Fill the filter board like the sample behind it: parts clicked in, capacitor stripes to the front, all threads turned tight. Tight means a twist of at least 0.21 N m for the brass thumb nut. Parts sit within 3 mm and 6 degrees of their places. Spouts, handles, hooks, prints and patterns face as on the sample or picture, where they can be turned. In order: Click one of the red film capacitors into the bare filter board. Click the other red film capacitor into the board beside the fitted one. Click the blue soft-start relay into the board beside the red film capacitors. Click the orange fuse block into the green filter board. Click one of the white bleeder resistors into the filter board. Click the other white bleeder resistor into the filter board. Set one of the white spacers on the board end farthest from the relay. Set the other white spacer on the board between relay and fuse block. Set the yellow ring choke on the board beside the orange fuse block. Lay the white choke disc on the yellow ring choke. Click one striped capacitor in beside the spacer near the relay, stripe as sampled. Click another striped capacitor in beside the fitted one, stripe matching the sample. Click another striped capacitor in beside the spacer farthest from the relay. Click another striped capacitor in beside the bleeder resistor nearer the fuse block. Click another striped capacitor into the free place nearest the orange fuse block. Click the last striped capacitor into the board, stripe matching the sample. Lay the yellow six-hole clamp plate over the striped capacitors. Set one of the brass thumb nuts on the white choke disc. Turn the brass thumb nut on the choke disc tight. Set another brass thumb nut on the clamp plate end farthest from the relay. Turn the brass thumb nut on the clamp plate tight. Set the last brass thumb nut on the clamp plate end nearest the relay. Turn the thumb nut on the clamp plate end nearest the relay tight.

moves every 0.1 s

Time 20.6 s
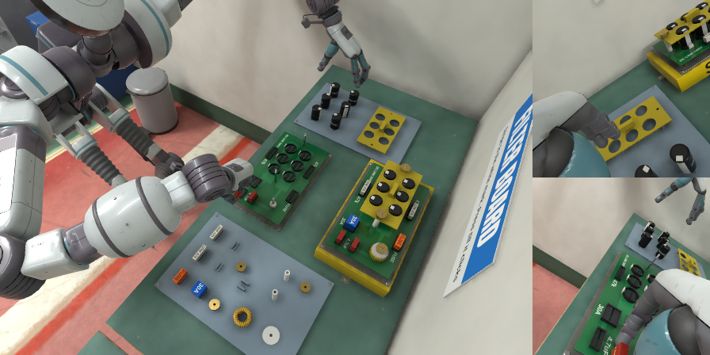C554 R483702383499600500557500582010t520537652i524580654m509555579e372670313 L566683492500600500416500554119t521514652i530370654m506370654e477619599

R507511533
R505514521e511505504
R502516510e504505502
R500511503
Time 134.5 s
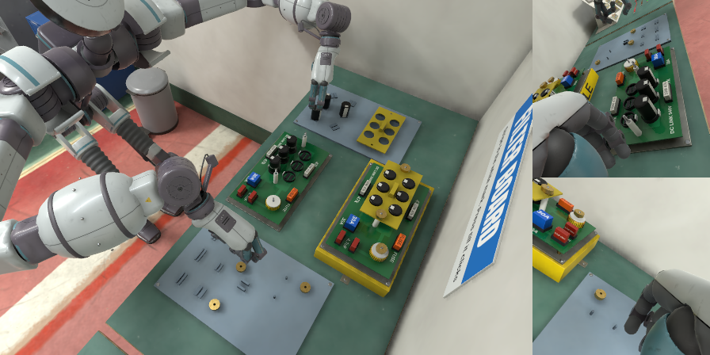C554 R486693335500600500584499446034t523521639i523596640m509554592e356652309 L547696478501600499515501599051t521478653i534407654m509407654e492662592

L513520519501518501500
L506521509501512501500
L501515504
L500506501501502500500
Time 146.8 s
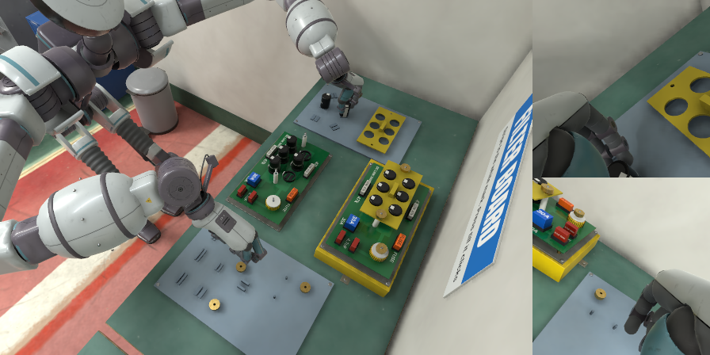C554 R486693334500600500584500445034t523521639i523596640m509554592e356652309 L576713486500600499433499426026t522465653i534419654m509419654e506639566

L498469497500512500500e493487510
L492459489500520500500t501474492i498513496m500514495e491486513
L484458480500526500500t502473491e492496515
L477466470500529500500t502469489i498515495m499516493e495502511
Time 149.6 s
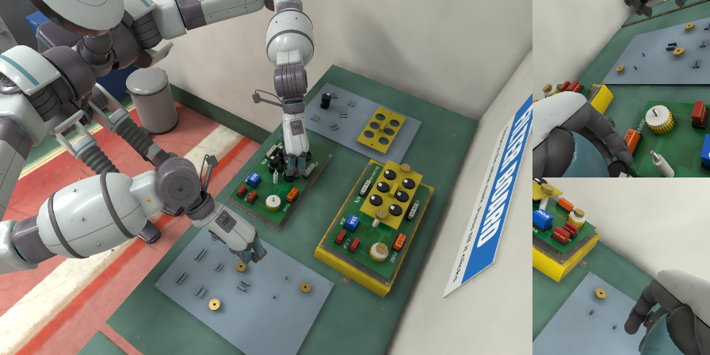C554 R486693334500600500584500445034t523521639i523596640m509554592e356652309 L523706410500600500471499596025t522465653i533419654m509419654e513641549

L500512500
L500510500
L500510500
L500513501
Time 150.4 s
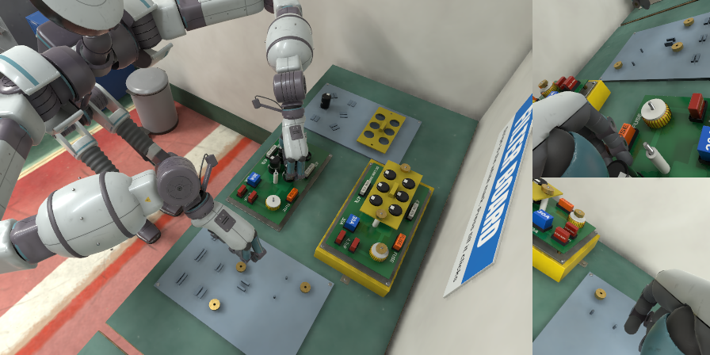C554 R486693335500600500584499445034t523521639i523596640m509554592e356652309 L523710410500600499471501596025t521465652i533420654m509420653e513643549

L500508501
L500502501
L500501501
hold
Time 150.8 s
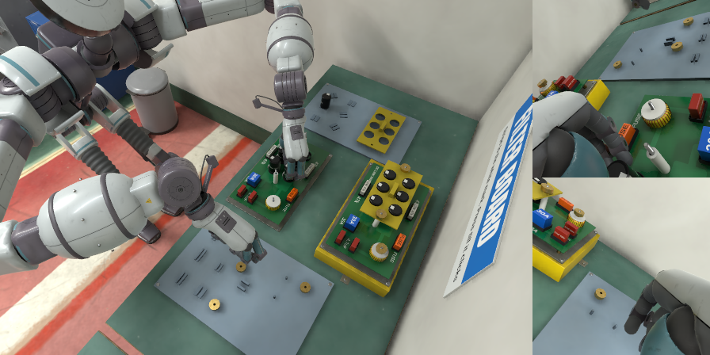C554 R486693334500600500584500445034t523521639i523596640m509554592e356652309 L523710410499600500471500596025t522465652i533419654m509419654e513643549

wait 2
L499501500t503474492i499512497m499513496
L499500501t501491498i500504499m500505499
Lt500501500i500499500m501500500
L499498500m500500499
Re500500500 L500486501t500501500i499500500m500500499e499491500
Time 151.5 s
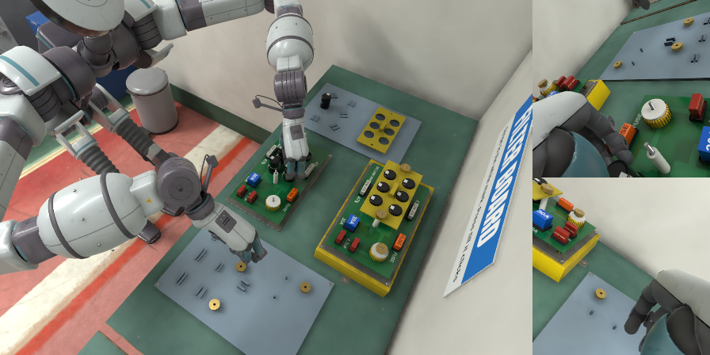C554 R486693334500600500584500445034t523521639i523596640m509554592e356652309 L524710410499600500471500596029t522467653i534417654m509417654e513643549

L502474503i499500500m500500499e497487504
L508469516t500503500i500498500m500498500e494491516
L514474532t500507500i500493500m500493501e490496531
L518482541t500510500i500490500m500490501e487500539
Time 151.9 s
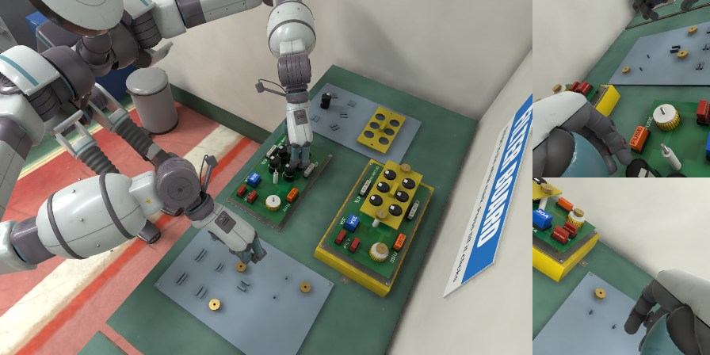C554 R486693334500600500584500445034t523521639i523596640m509554592e356652309 L526698417499600500471500596035t522470653i534414654m509415654e510639556

L520490545i500492500m500492500e486506540
L521495545i500496500e485508539
L521497545500499500500e484507536
L520500546
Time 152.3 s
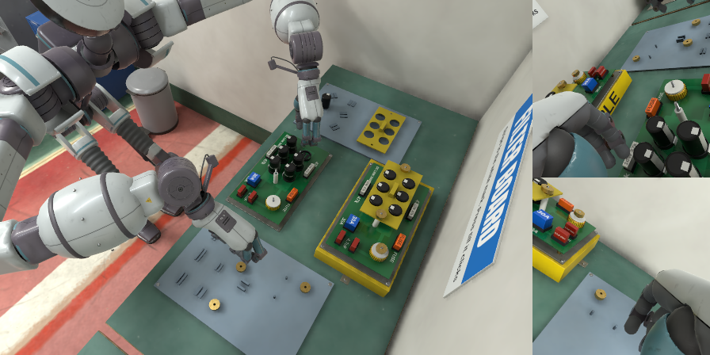C554 R486693334500600500584499446034t523521639i523596640m509554592e356652309 L534695435499600499471500596050t521477653i534407654m509407654e503642573

L520499546
L521500546501500500500
L521500546e482507528
L521500546
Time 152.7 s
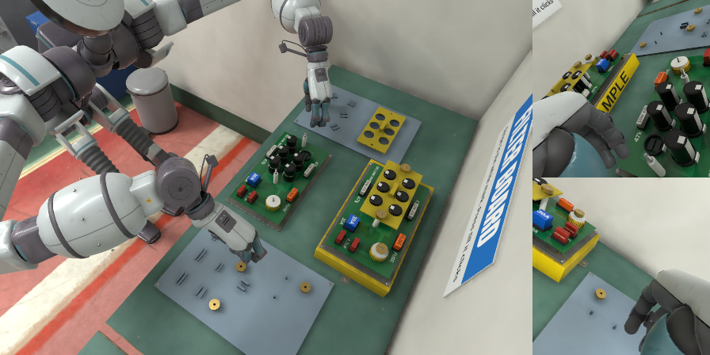C554 R486693334500600500584500446034t523521639i523596640m509554592e356652309 L543695458499600500471500596050t522477653i533407654m509407654e495647587

L521500545
L520501545
L521502546
L520504545
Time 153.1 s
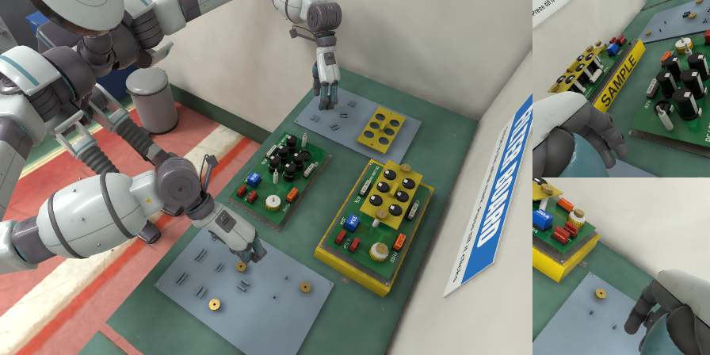C554 R486693334500600500584500446034t523521639i523596640m509554592e356652309 L551696478499600500471500596050t522477653i533407654m509407654e487651598

L520505543
L517508538501499500500
L514511532
L510514520e493502508
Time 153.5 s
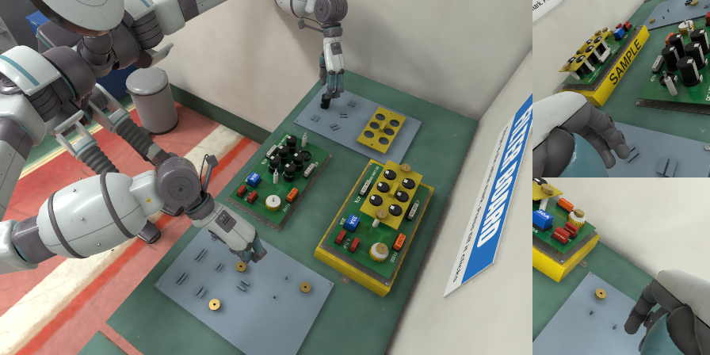C554 R486693334500600500584500445034t523521639i523596640m509554592e356652309 L559699495499600500470500595050t522477653i533407654m509407654e481655604

L505517510e497501504
L502512503500500499500e499501502
L500505501e500501501
Le500499500
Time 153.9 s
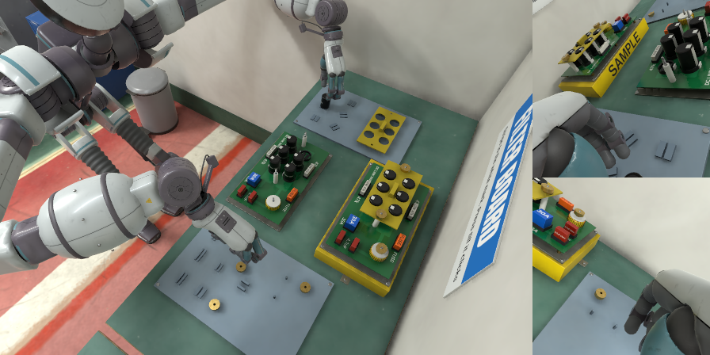C554 R486693334500600500584500445034t523521639i523596640m509554592e356652309 L560704497500600500470500595050t522477653i533407654m509407654e480655605

hold
L500501500t500499500i500501500m500501500
L500509500t500496500i500504500m500504500
L500517500
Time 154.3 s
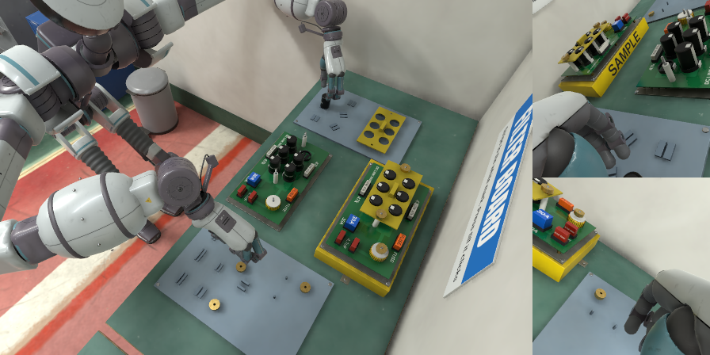C554 R486693334500600500584500445034t523521639i523596640m509554592e356652309 L560705497500600500470500595048t522476653i533408654m509408654e479655605

L500520500t500496500i500504500m500504500
L500517500i500504500m500504500
L499511500t500498500i500504500m500504500
L499507499t500498500i500504500m500504500
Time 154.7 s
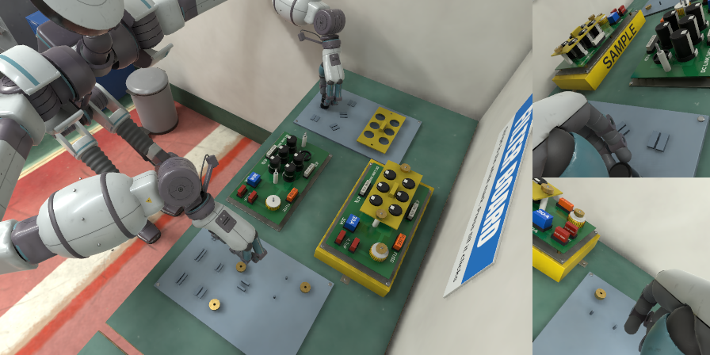C554 R486693334500600500584500445034t523521639i523596640m509554592e356652309 L560712498500600500470500595039t522472653i533413654m509413654e479656606

L500503499t500497500i500504500m500504500
L500501500i500504500m500504500
Lt499497500i500504500m500504500
Li500504500m500504500
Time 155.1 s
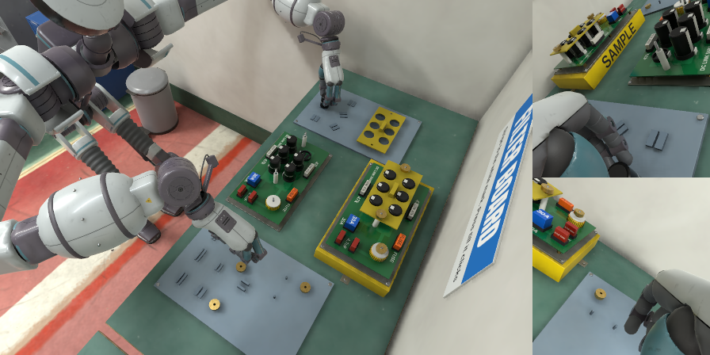C554 R486693334500600500584500445034t523521639i523596640m509554592e356652309 L560713497500600500470500595031t522470653i533418654m509418654e479656606

Lt500497500i500505500m500504500
Lt501495499i500502499m500502499
L500498500500499500500t502481495i499508497m499508496
L500485499500495500500t503468490i498514495m499514494
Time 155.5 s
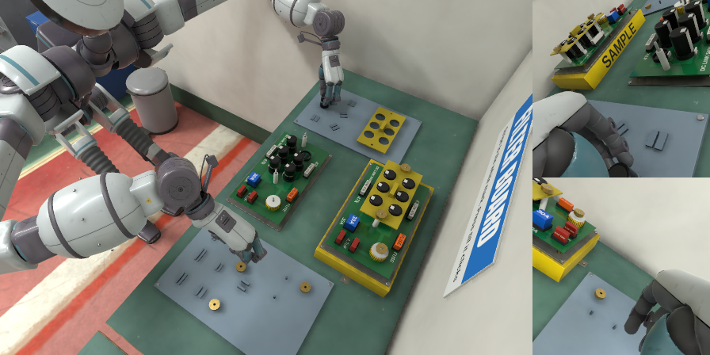C554 R486693334500600500584500445034t523521639i523596640m509554592e356652309 L560713497500600500469500595027t522468653i534420654m509420654e479656606

L499470496500490500500t504465488i498516495m499515494
L495460487500482500500i497517494m499516493
L491459477500476500500t503466488i497518494m499517493
L487465465500473499500
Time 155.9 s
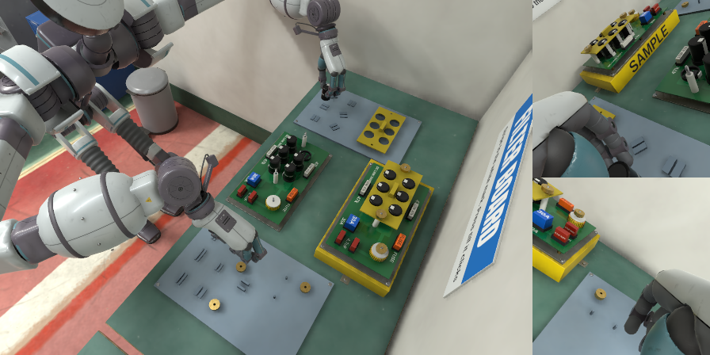C554 R486693335500600500584500445034t523521639i523596640m509554592e356652309 L558698492500600500447500585025t522466652i533420654m509421654e479655605

Re501500500 L485475457500472499500e518484481
L483485453500472499500
L482490451500472499500
L481497450500473500500
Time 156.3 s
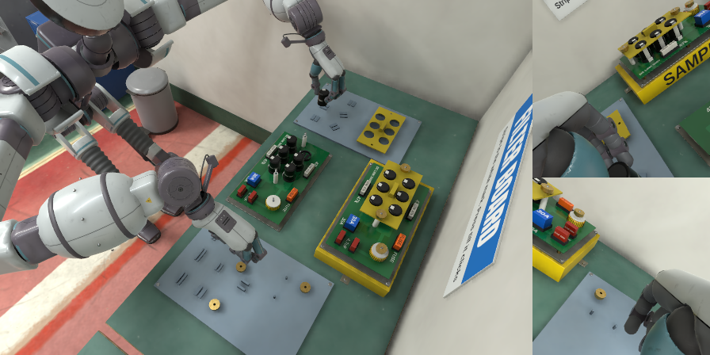C554 R486693334500600500584500445034t523521639i523596640m509554592e356652309 L552690475501600500420501560025t522466652i533421654m509421654e489648595

L482499449500473500500e534476447
L482502449501472500500e534474441
L481504450501472499500e533478432
L481509451501472499500e530482428
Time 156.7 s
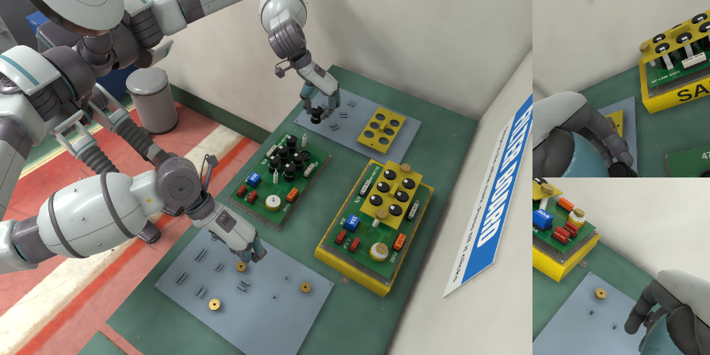C554 R486693334500600500584500445034t523521639i523596640m509554592e356652309 L544690451501600500401501517025t522466652i533421654m509421654e504638570

L483513453501473500500e525484427
L486520461501476500500
L489525471501479500500
L494525484501485500500
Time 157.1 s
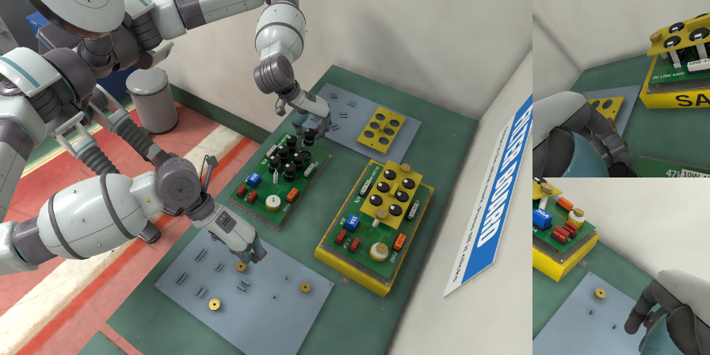C554 R486693334500600500584500445034t523521639i523596640m509554592e356653309 L539696435501600501401502484025t522466652i533421654m509421654e513635543

L497522494500491500500
L499514499500496500500
hold
hold
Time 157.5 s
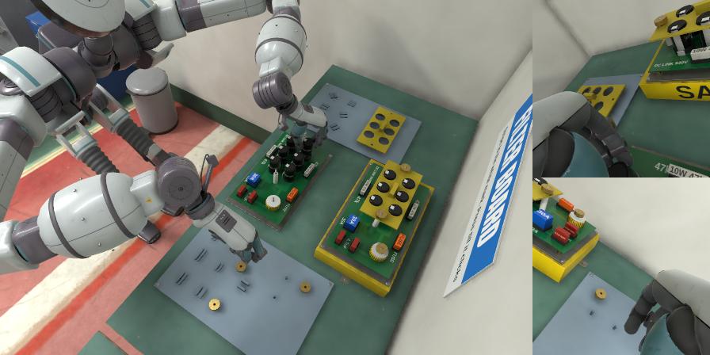C554 R486693335500600500584500446034t523521639i523596640m509554592e356653309 L538704432501600502404502472025t522466652i533421654m509421654e515638537

hold
L499506500499502500500
L499511500499503501500e500503503
L500512500499503501500e500503504
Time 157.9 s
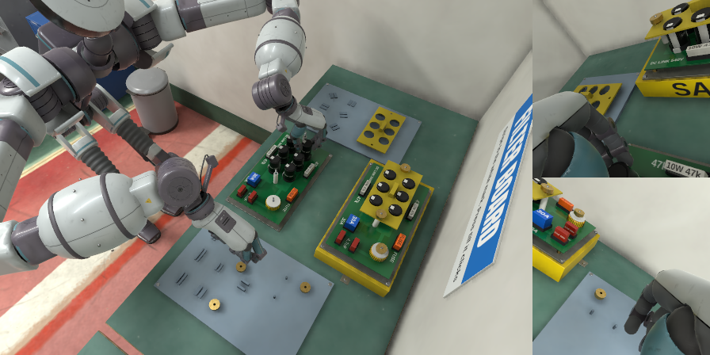C554 R486693334500600500584500445034t523521639i523596640m509554592e356652309 L537706432501600501403501474025t522466652i533421654m509421654e515639538

L500509500e500502502
L499512500500500500500
L500513500
L500516500
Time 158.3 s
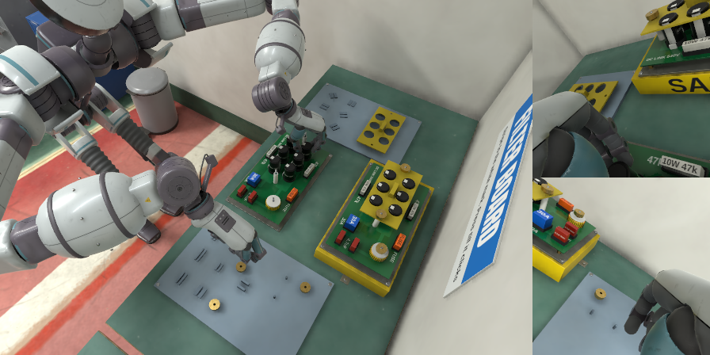C554 R486693335500600500584499445034t523521639i523596640m509554592e356652309 L537709432501600500403501475025t521466652i533421654m509421654e515640538

L500518500
L500516500
L500515500
L500509500
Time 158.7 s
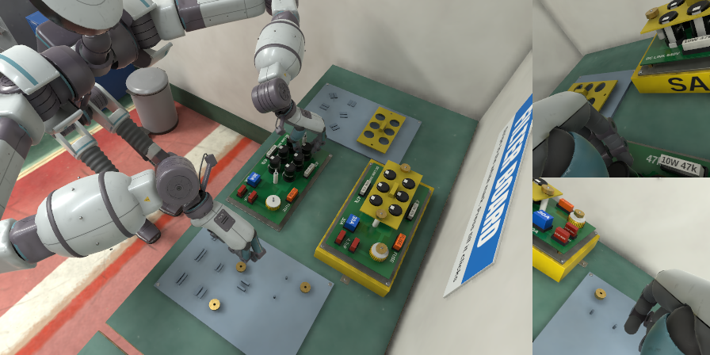C554 R486693335501600500584499445034t523521639i523596640m509554592e356652309 L537710432501600500403501475025t521465652i534420654m509421653e515641538

L500503500
L500502500
hold
hold
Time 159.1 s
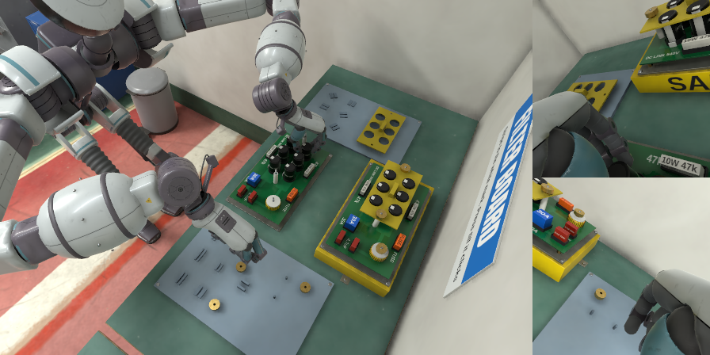C554 R486693334500600500584500445034t523521639i523596640m509554592e356652309 L537710432501600501403501475025t521466652i534420654m509421654e515641539

L500502500t502482495i499509497m500509497
L500501500t500501500i500501500m500501500
Li500499500m500499500
L500498500
L502486500500501500500t500500499i500499500m500499500e498491502
L507473502500503500500e496485507
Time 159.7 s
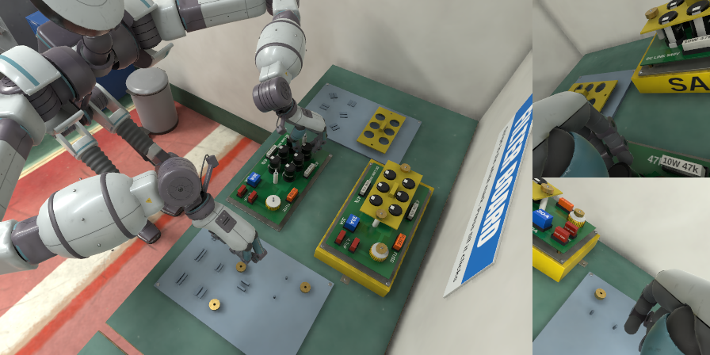C554 R486693334500600500584500445034t523521639i523596640m509554592e356652309 L538708432500600501403501476030t521469653i534418654m509419654e515639539

L522472510500508499500t500503500i500496500m500495500e494490522
L537481518500513499500t500504501i500494500m500493500e493500532
L547490522500515499500t500504501i500494500e492505536
L550495523499515499500e491506535
